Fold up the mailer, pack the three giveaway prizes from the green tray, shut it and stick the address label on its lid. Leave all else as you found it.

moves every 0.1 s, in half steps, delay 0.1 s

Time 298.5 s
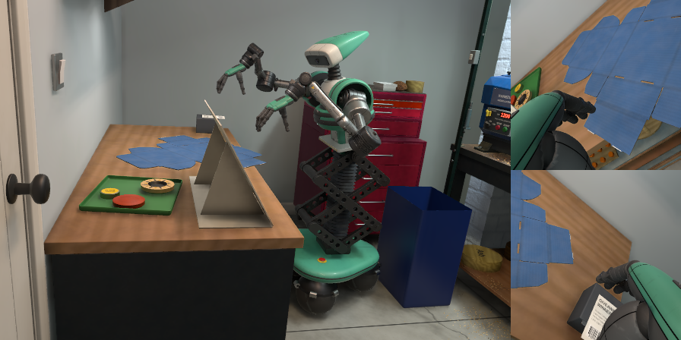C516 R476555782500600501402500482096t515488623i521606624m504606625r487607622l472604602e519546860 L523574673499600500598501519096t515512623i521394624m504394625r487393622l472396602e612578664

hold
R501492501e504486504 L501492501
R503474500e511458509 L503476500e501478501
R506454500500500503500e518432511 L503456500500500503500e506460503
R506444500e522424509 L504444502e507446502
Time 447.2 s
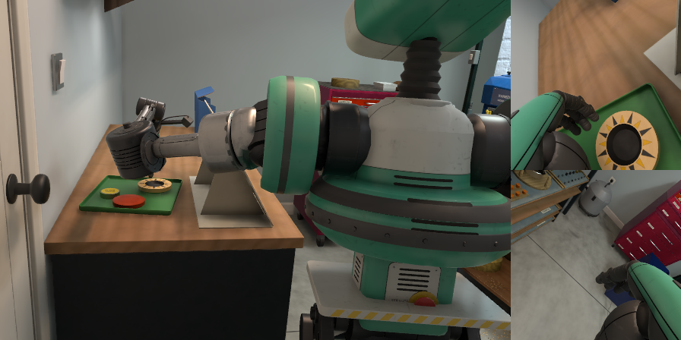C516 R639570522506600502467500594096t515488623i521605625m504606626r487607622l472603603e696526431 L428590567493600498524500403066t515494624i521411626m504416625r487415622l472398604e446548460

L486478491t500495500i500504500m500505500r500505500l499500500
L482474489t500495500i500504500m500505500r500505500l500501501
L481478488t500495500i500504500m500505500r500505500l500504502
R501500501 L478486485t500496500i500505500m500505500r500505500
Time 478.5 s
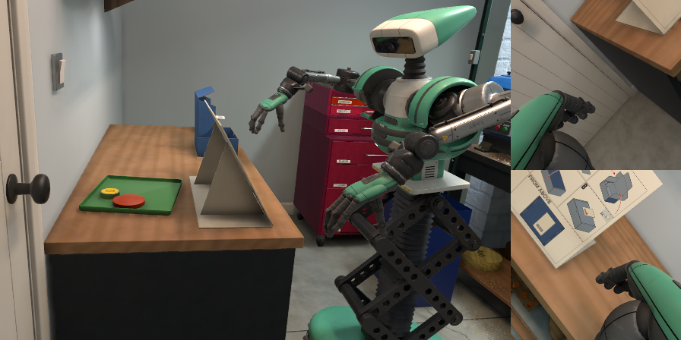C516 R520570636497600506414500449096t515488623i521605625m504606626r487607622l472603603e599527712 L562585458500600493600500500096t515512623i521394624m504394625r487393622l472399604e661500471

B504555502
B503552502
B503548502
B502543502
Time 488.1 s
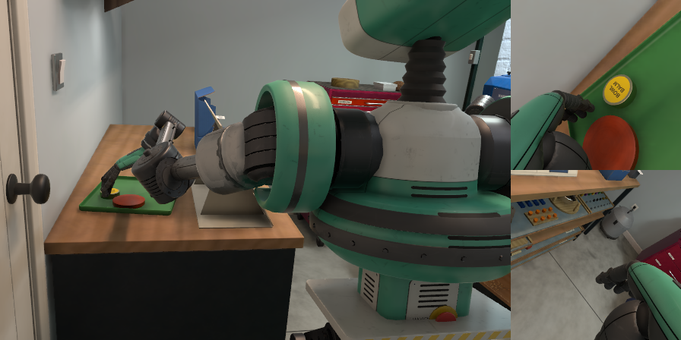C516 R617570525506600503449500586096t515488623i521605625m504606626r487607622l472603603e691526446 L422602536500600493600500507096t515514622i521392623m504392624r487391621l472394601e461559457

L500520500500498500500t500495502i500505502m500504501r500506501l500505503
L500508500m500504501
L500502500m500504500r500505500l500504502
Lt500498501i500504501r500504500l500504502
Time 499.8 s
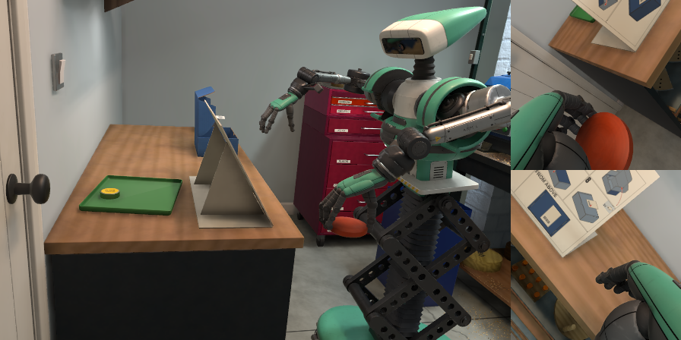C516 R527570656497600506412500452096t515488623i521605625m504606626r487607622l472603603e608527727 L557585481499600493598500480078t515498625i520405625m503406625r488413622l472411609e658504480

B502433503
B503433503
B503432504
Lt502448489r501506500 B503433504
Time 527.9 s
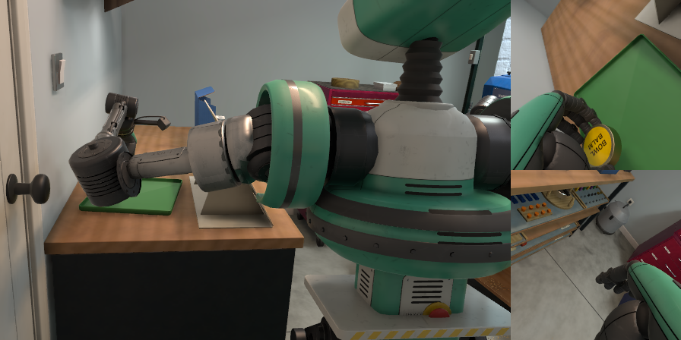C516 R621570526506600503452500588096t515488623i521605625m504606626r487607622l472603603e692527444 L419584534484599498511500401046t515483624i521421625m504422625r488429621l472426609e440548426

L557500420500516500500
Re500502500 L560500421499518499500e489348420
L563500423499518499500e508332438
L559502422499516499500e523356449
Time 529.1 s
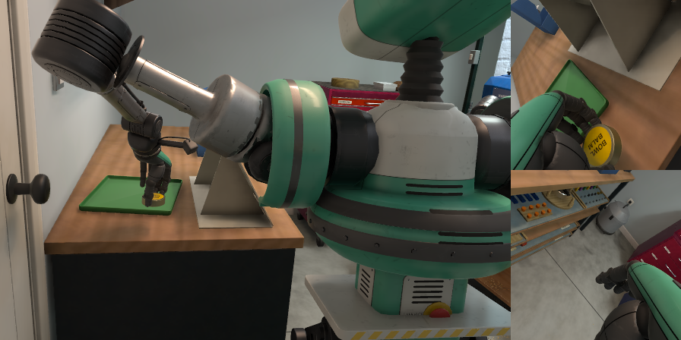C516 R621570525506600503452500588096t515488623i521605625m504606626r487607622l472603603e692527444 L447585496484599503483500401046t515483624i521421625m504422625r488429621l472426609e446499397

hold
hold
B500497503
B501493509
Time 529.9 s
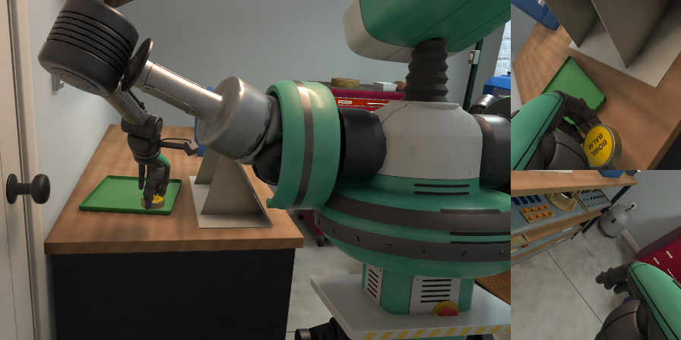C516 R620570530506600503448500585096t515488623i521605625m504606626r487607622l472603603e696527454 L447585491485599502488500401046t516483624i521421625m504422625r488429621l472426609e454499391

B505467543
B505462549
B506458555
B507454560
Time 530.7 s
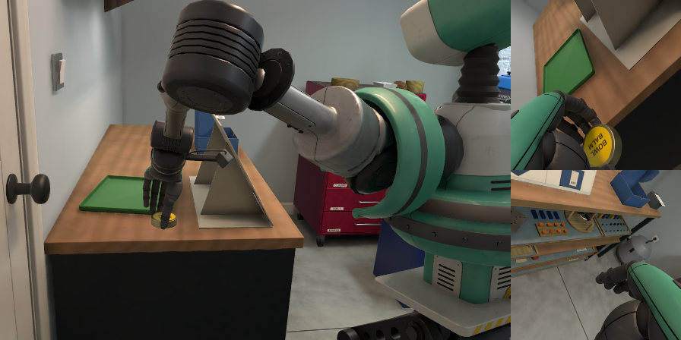C516 R612570557504600505422500562096t515488623i521605625m504606626r487607622l472603603e709527510 L463585462485599496523500403046t516483624i521421625m504422625r488429621l472426609e501499370

B511438581
B511436583
B512435585
Lt502466490 B513434587
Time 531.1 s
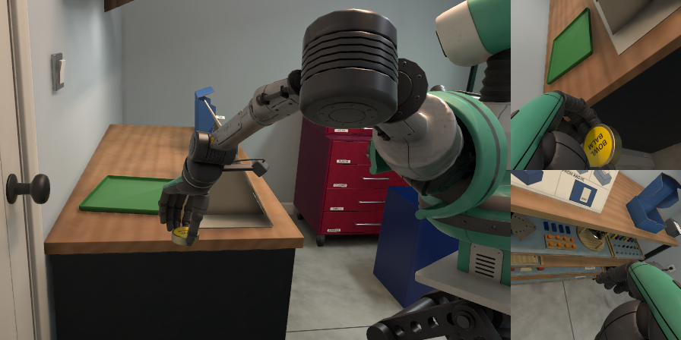C516 R603570571503600506411500545096t515488623i521605625m504606626r487607622l472603603e706527550 L477585447486599493543500410046t516483624i521421625m504422625r488429621l472426609e538499365

B513433588
B513433589
B513433589
B512433588
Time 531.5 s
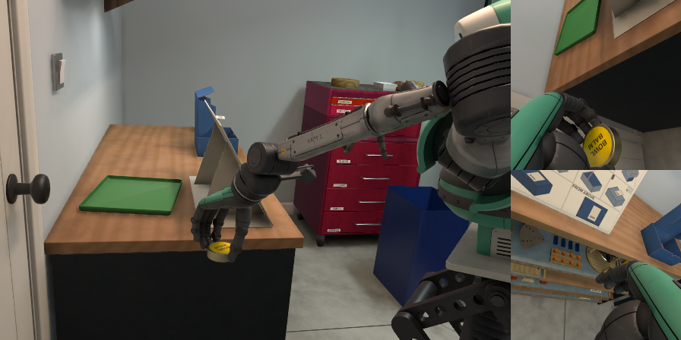C516 R588570586501600506402500521096t515488623i521605625m504606626r487607622l472603603e693527592 L497585434488599490564500423046t515483624i521421625m504422625r488429621l472426609e577499370

B512434587
B512435585
B512437583
B511439580
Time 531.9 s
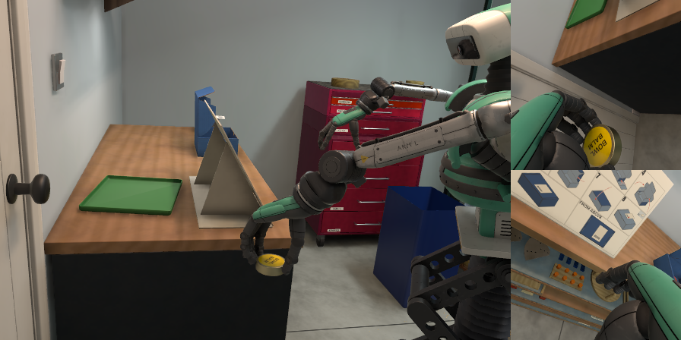C516 R570570596500600507400500496096t515488623i521605625m504606626r487607622l472603603e670527627 L519585426491599487581500442046t515483624i521421625m504422625r488429621l472426609e613499384

B510441577
B509444573
B509448569
B508451564
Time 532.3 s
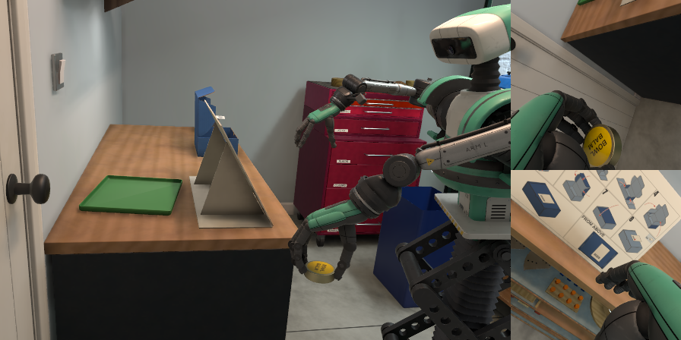C516 R552570601498600506403500474096t515488623i521605625m504606626r487607622l472603603e644527653 L540585424494599485592500461046t515483624i521421625m504422625r488429621l472426609e640499403

B507455559
B506459554
B506464548
B505468542
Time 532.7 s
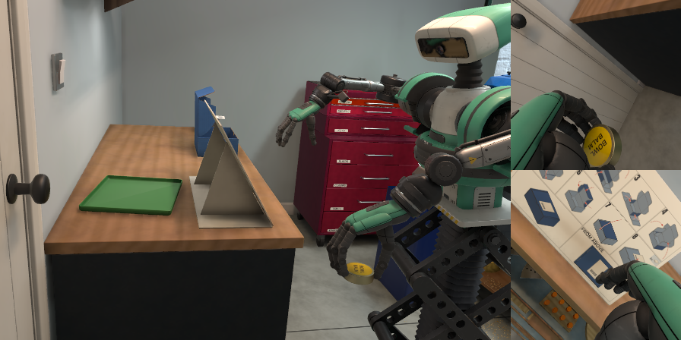C516 R538570602497600506409500458096t515488623i521605625m504606626r487607622l472603603e621527668 L556585425496599485597500477046t515483624i521421625m504422625r488429621l472426609e657499420

B504473535
B502478529
B502483522
B501488516
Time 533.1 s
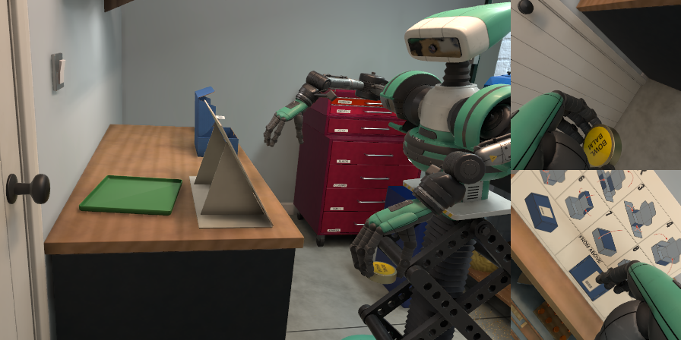C516 R530570601497600506414500449096t515488623i521605625m504606626r487607622l472603603e608527674 L566585428498599484599500487046t515483624i521421625m504422625r488429621l472426609e665499431

B501493508
hold
hold
hold
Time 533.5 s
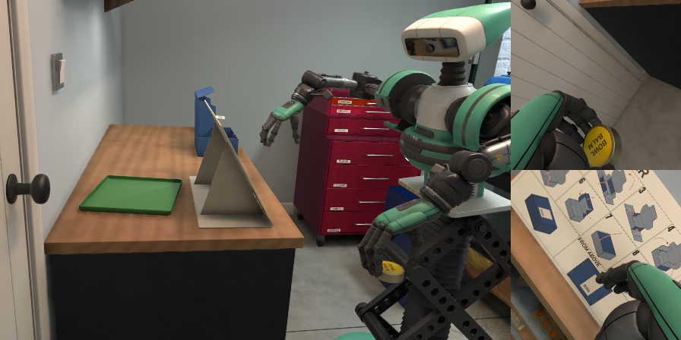C516 R528570601497600506415500448096t515488623i521605625m504606626r487607622l472603603e606527675 L567585428498599484599500488046t515483624i521421625m504422625r488429621l472426609e666499433

hold
hold
hold
B500497500
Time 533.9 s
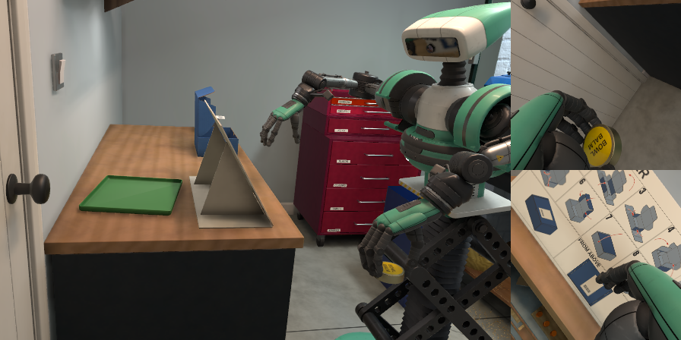C516 R528570601497600506415500448096t515488623i521605625m504606626r487607622l472603603e606527675 L567585428498599484599500488046t515483624i521421625m504422625r488429621l472426609e666499433

B500493500
B500487499
B500481499
B500476499
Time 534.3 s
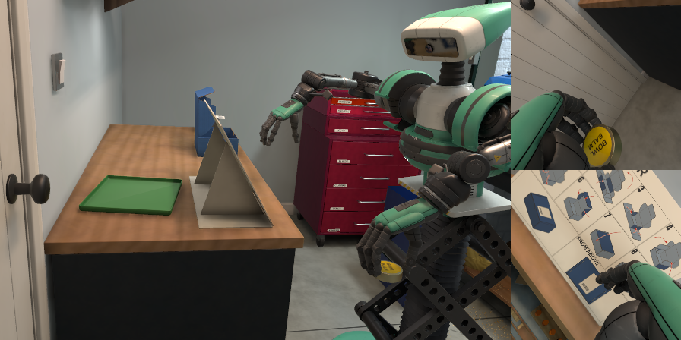C516 R528570605497600506415500448096t515488623i521605625m504606626r487607622l472603603e605527680 L566585432498599485599500488046t515483624i521421625m504422625r488429621l472426609e665499438

B500471498
B500466498
B501461498
B501457498
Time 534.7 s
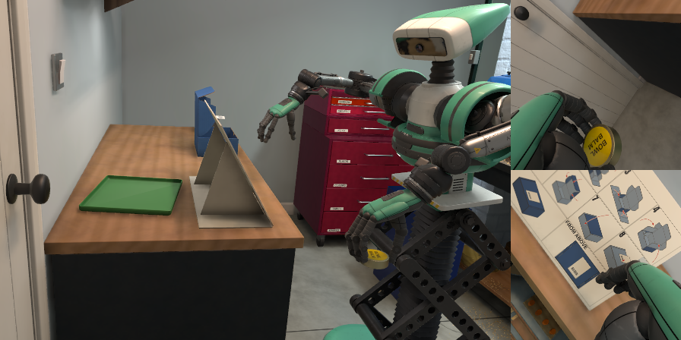C516 R525570619497600506414500448096t515488623i521605625m504606626r487607622l472603603e603527694 L563585446498599485599500488046t515483624i521421625m504422625r488429621l472426609e662499451

B500453497
B500449497
B500445497
B501442497
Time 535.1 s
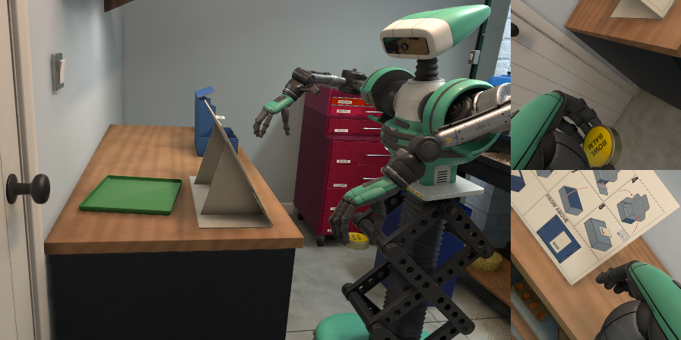C516 R522570641497600506414500449096t515488623i521605625m504606626r487607622l472603603e600527715 L557585467498599485599500487046t515483624i521421625m504422625r488429621l472426609e657499471

B500439497
B501437496
B500436496
B501435496
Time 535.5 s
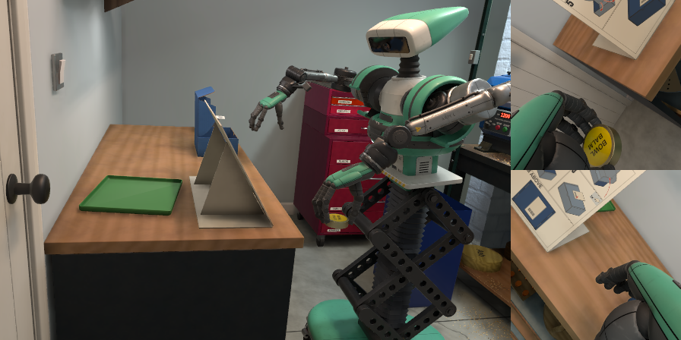C516 R518570664497600506414500450096t515488623i521605625m504606626r487607622l472603603e596527740 L552585490498599485599500486046t515483624i521421625m504422625r488429621l472426609e651499496

B500434497
B500433496
B500433496
B501433496
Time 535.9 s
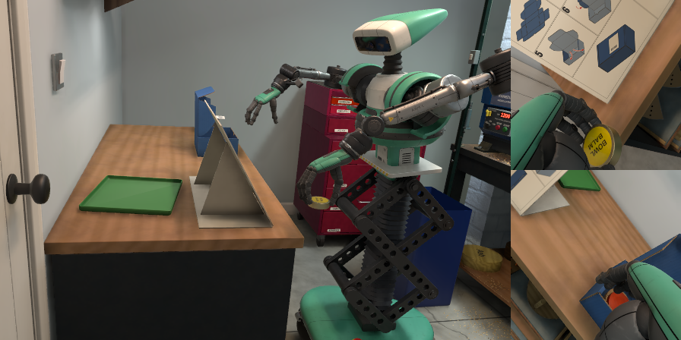C516 R513570693497600506413500451096t515488623i521605625m504606626r487607622l472603603e593527768 L546585518498599485599500485046t515483624i521421625m504422625r488429621l472426609e644499524

B501434497
B500436497
B500438496
B500440496
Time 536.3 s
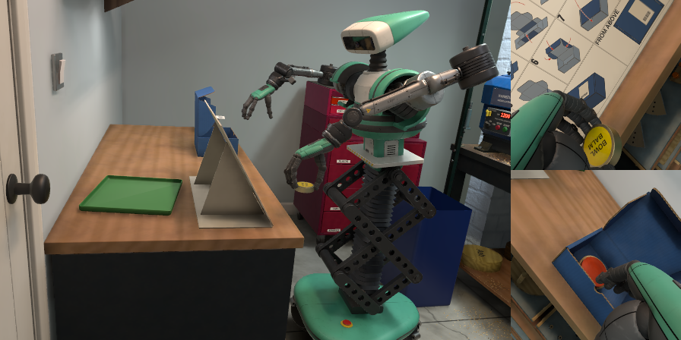C516 R509571721497600506413500451096t515488623i521605625m504606626r487607622l472603603e590527795 L540585546498599484599500484046t515483624i521421625m504422625r488429621l472426609e639499550

B501443497
B501446497
B501449497
B500453497
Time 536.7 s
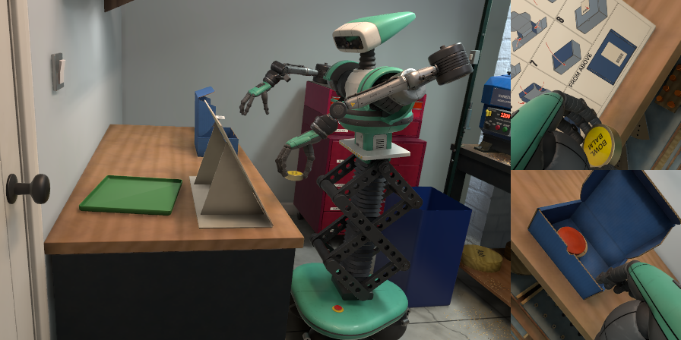C516 R506570745497600506412500452096t515488623i521605625m504606626r487607622l472603603e587527818 L535585570497599484599500483046t515483624i521421625m504422625r488429621l472426609e634499572

B500458498
B500462498
B500467498
B500472498
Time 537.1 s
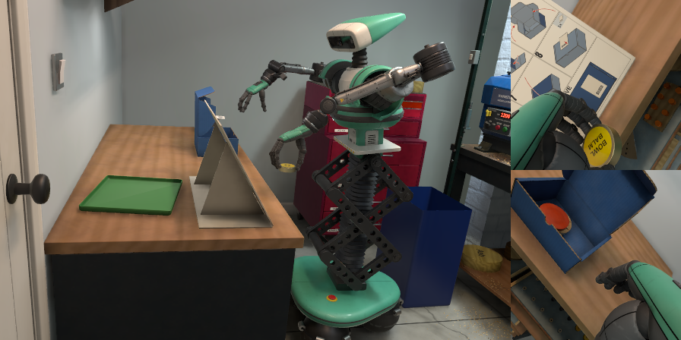C516 R504570765497600506412500453096t515488623i521605625m504606626r487607622l472603603e586527834 L532585590497599484598500482046t515483624i521421625m504422625r488429621l472426609e631499588

B500477499
B500482500
B500488500
B500494499
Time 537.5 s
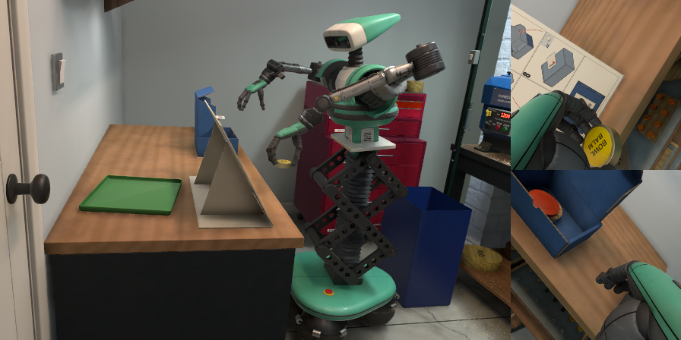C516 R503570772497600506412500453096t515488623i521605625m504606626r487607622l472603603e585527842 L530585597497599484598500482046t515483624i521421625m504422625r488429621l472426609e630499596

hold
hold
hold
hold
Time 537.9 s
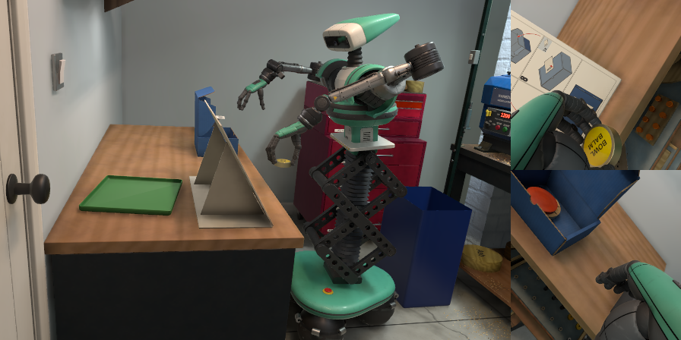C516 R503570773497600506412500453096t515488623i521605625m504606626r487607622l472603603e585527842 L530585598497599485598500482046t515483624i521421625m504422625r488429621l472426609e629499596

hold
L487494542500508500500
L472492582500516500500
L463492602500520500500
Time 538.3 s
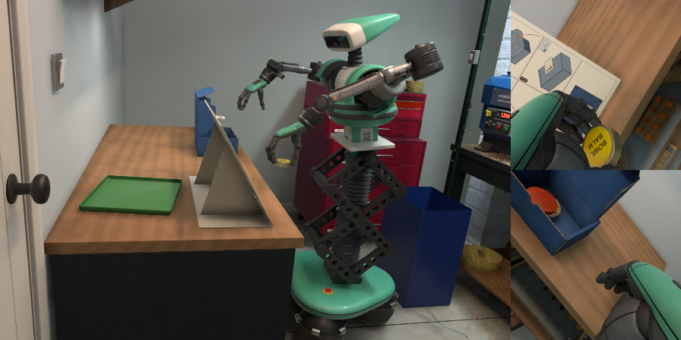C516 R503570773497600506412500453096t515488623i521605625m504606626r487607622l472603603e585527842 L528585603497599485598500478046t515483624i521421625m504422625r488429621l472426609e627500595

L460492602500520500500
L457492601500522500500
L457492599501522501500
L463492580500516503500
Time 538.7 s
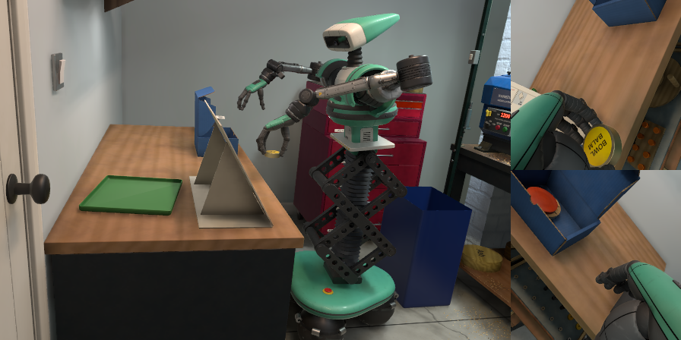C516 R503570773497600506412500453096t515488623i521605625m504606626r487607622l472603603e585527842 L520583625495599485593499464046t515483624i521421625m504422625r488429621l472426609e618517588

L468494562500512503500
L468496557501510501500
L459496565501512501500
L446494580500516500500
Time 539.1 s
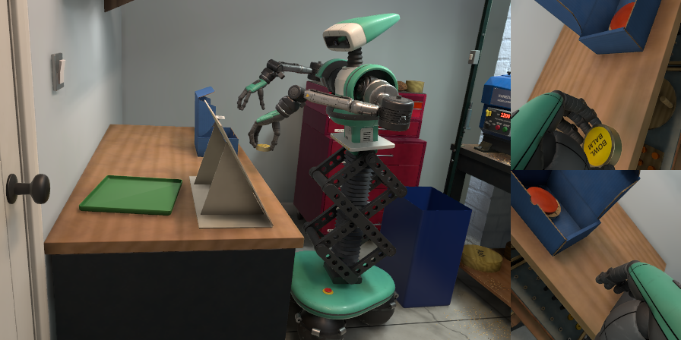C516 R503570773497600506412500453096t515488623i521605625m504606626r487607622l472603603e585527842 L511582640493599486589501455046t515483624i521421625m504422625r488429621l472426609e606550590

L435494589500518500500
L432494592500520500500
L442496594500520500500
L452498598500522503500
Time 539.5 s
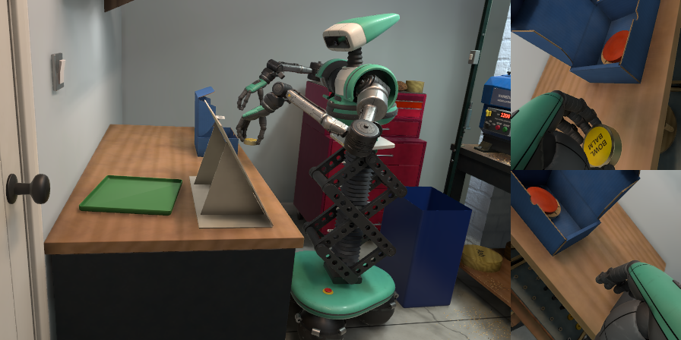C516 R503570773497600506412500453096t515488623i521605625m504606626r487607622l472603603e585527842 L498582659492599487582499443046t515483624i521421625m504422625r488429621l472426609e583565602

L459498600500524503500
L464498600501526501500
L467498598501510501500
L469500591501490501500
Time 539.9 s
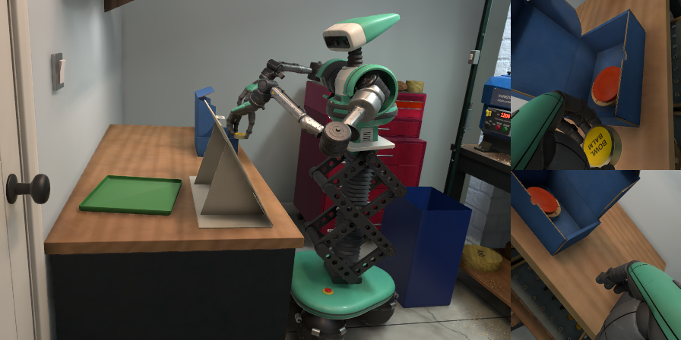C516 R503570773497600506412500453096t515488623i521605625m504606626r487607622l472603603e585527842 L491581677489599488573500432046t515483624i521421625m504422625r488429621l472426609e568568616

L474500575500472500500
L480500559500464500500
L484498550501460501500
L482498552501460501500e464490549
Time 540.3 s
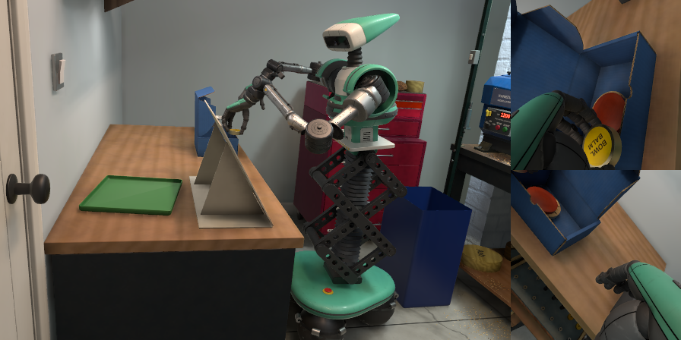C516 R503570773497600506412500453096t515488623i521605625m504606626r487607622l472603603e585527842 L486582692492599486585499447046t515483624i521421625m504422625r488429621l472426609e558569628

L476498560500462503500e458482558
L469498569499462501500
L461500576500462500500
L454498580500462500500
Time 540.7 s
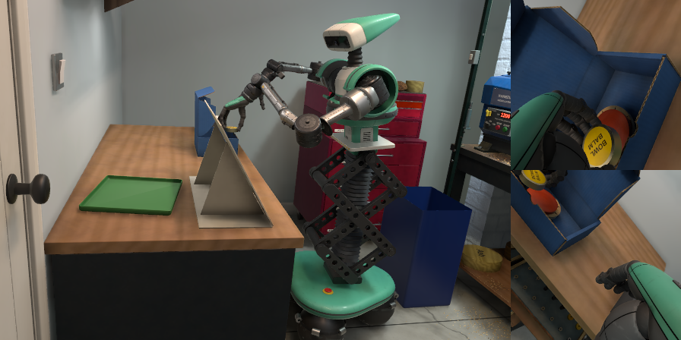C516 R503570773497600506412500453096t515488623i521605625m504606626r487607622l472603603e585527842 L480582705496599485596500473046t515483624i521421625m504422625r488429621l472426609e549565643

L447500584500462500500
L444500587500462500500e464442612
L459500562500472503500e474444578
L480496526
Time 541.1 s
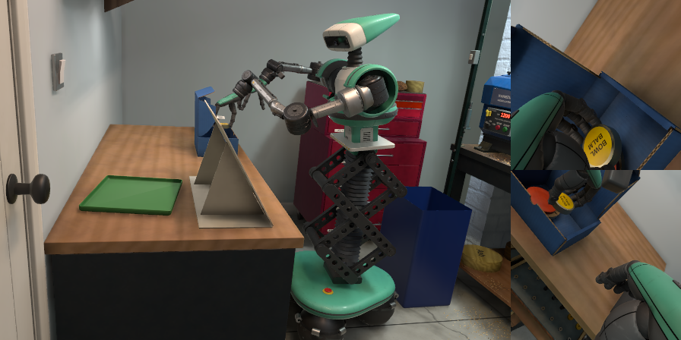C516 R503570773497600506412500453096t515488623i521605625m504606626r487607622l472603603e585527842 L469582722501599484600499500046t515483624i521421625m504422625r488429621l472426609e543555664

L496498504501498501500
hold
hold
L480514493e495488494
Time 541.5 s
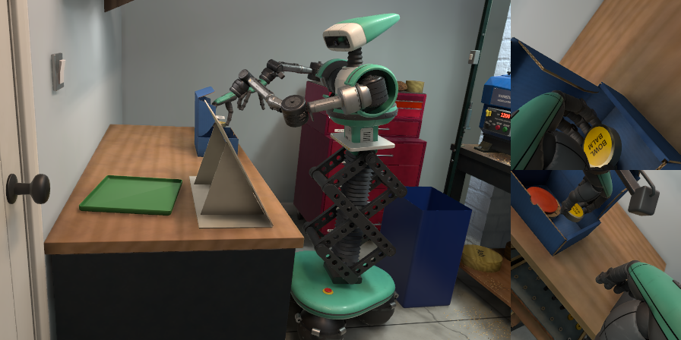C516 R503570773497600506412500453096t515488623i521605625m504606626r487607622l472603603e585527842 L468581723500599484600500503046t515483624i521421625m504422625r488429621l472426609e542554665

L465532489500502500500e492476491
L469554487e493480490
L485570495e498492491
L496578498e499498493
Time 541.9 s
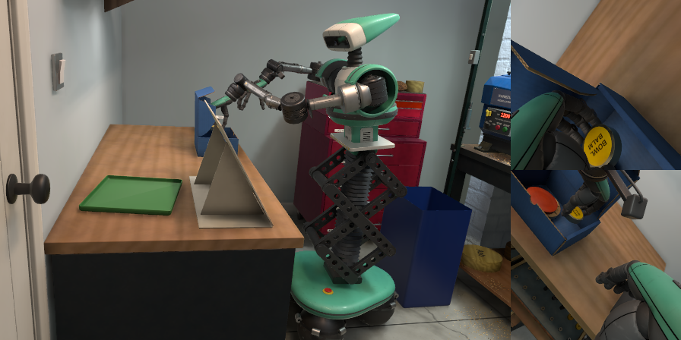C516 R503570773497600506412500453096t515488623i521605625m504606626r487607622l472603603e585527842 L463592722500599484600500502046t515483624i521421625m504422625r488429621l472426609e541551663

L499570499e497498494
L500552500e499498499
L501536499t501474494i499517497m501510498
L500516500t500491499i499506500m501503500
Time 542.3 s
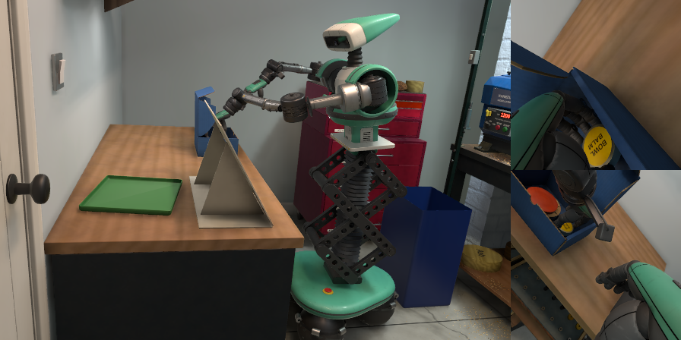C516 R503570773497600506412500453096t515488623i521605625m504606626r487607622l472603603e585527842 L462603722500599484600500502046t515483624i521421625m504422625r488429621l472426609e541551663

L501506499t500501500i500499500m500499500r500499500l500499500
Lt500501500m500499500r500498500l500498500
Lt500501500i500498500m500498500r500497500l500497500
Lt500502500i500498500m500498500r500497500l500497500
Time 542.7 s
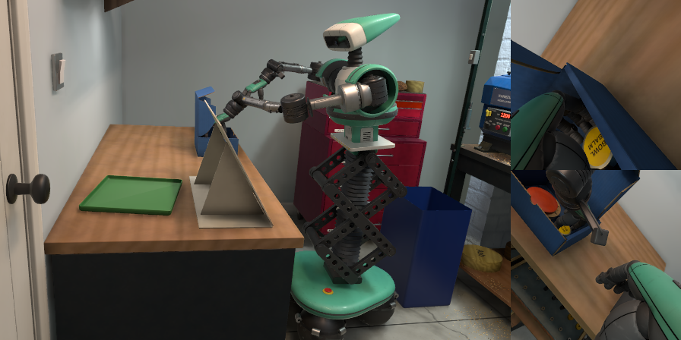C516 R503570773497600506412500453096t515488623i521605625m504606626r487607622l472603603e585527842 L463604721500599485600500502051t515485624i521420625m504420625r488427622l472425609e541551663

Lt500506500i500494500m500495500r500493500l500493500
Lt501512500i500487500m500490500r500485500l501488500
Lt501513500i501481499m500487500r500482500l501487499
Lt500509500i501483499m500492500r500487500
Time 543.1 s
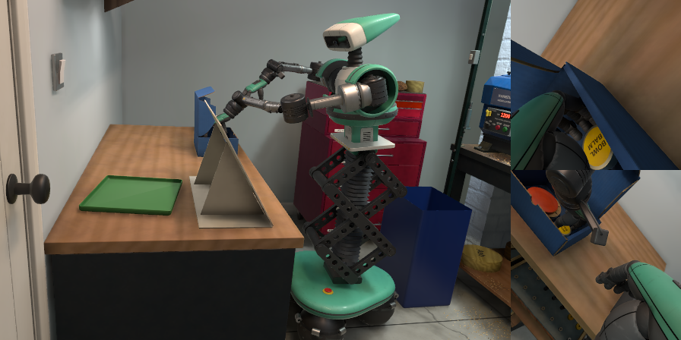C516 R503570773497600506412500453096t515488623i521605625m504606626r487607622l472603603e585527842 L463604721500599485600500502067t515493624i521411626m504413626r488416622l473414609e541551663

Li500492499l500496499
Lt500501500i500503500l499496499
Li500508501
Li500507501
